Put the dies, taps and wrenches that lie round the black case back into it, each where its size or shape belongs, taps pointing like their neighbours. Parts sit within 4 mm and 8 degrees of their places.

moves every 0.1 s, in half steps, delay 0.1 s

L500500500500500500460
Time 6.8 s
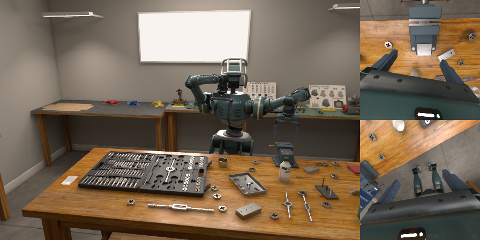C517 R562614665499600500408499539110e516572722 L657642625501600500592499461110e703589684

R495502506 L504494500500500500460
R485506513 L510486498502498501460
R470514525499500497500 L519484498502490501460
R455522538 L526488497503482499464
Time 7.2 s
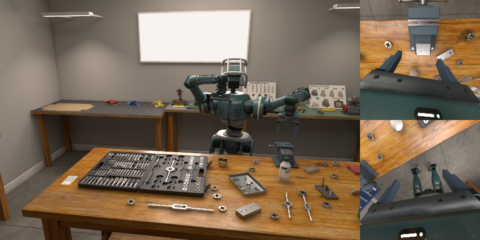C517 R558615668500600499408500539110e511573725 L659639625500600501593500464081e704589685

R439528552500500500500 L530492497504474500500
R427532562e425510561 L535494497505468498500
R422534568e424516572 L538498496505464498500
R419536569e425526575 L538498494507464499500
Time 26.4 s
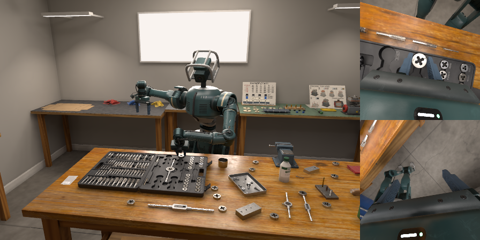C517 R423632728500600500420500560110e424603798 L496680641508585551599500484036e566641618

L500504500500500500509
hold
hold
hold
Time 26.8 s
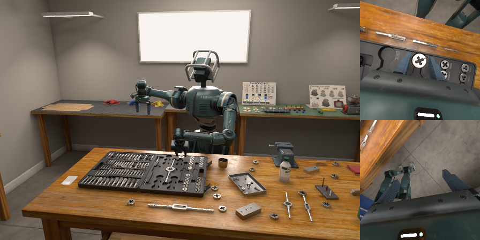C517 R423632728500600500420500560110e424603798 L496681641508586551599500484045e566641618

L500492500
L500482500
L500470500
L500462500500500500509e499472488
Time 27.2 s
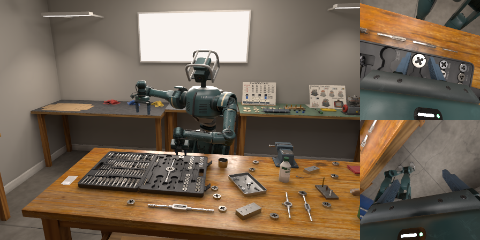C517 R423632728500600500420500560110e424603798 L496679641508585551599500484045e566641618

L500466500e499472488
L500478500
L500490500
hold
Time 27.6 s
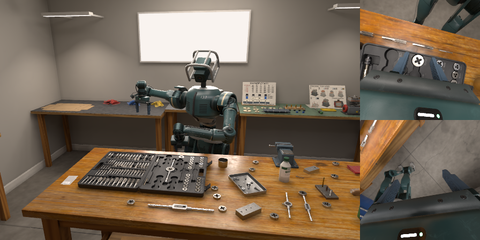C517 R423632728500600500420500560110e424603798 L496672641508585551599500484054e565636616

hold
hold
B499502500
B496507500
B492514500
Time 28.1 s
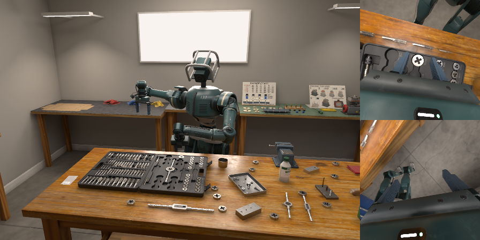C517 R423633728501600500420501560110e424603798 L496672641508585551599500484054e566636616

B488522500
B485528501
B483531501
B482532500
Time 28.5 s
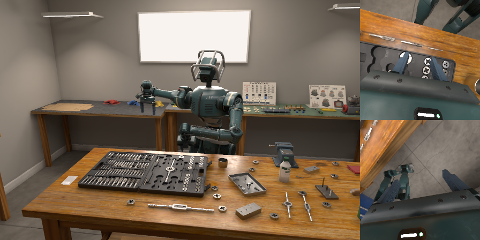C517 R437632725501600500420500560110e437603796 L510672639508585551599500484054e579636614

B482531500
B483529500
B486525501
B490518500
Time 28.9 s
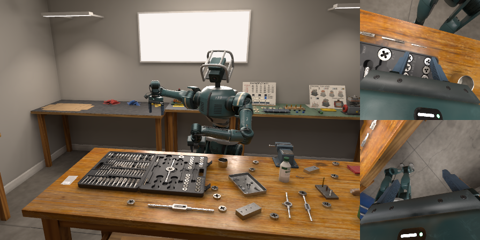C517 R452632723500600500420500560110e452603794 L525672637508585551599500484054e594636612

B494511500
hold
hold
L498498499 B500500500
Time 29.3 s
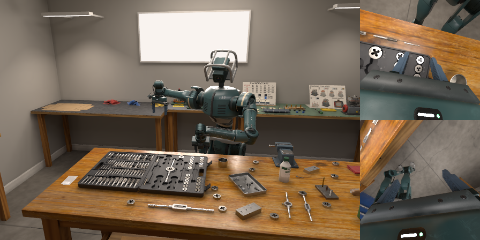C517 R455632723500600500420500560110e455603793 L528672637508585551599500484054e598636612

L500486500500498500500e504484493
L502468501500496500500e504468487
L502446501500490500500e507464486
L503428499498482499500
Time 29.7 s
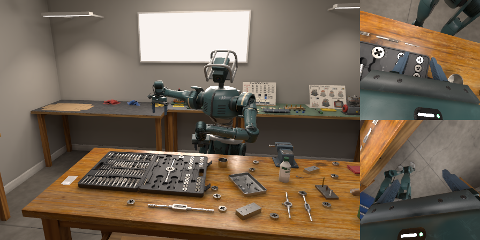C517 R455632723500600500420500560110e455603793 L528668637507585551599500486054e598633610

L516416495498474499500
L535416488498468499500
L562438477497466501500
L585464468497466501500
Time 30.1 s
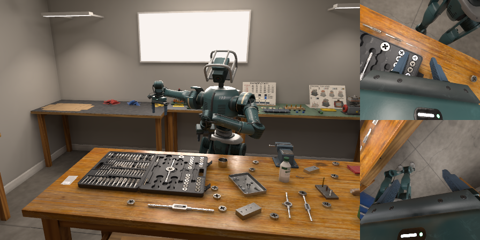C517 R455632723501600500420501560110e455603793 L535649634495587549599500511054e610624606

L597486465500466500500
L600496464501466498500
L599500466499466497500
L600500469496466498500
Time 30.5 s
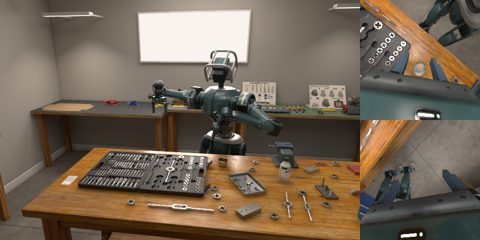C517 R455632723501600500420501560110e455603793 L554647627484587546594500533054e631623608

L601500472496466498500
L604500473498466499500
L604500475498464499500
L605500476499464497500
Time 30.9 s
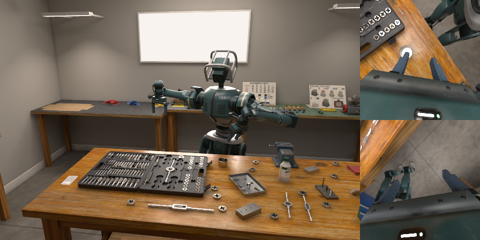C517 R455632723501600500420501560110e455603793 L577647622473588539583501556054e658615620

L606500479499466497500
L607500481499466497500
L608500484499464497500e559432611
L606500488497464496500e543446608
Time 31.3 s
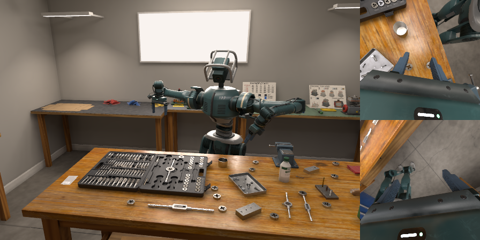C517 R455632723501600500420501560110e455603793 L600647618466589530565500576054e678598643

L607500490497466496500e531454604
L608500493499466497500e522464600
L608500493499464497500
L608500493499464497500
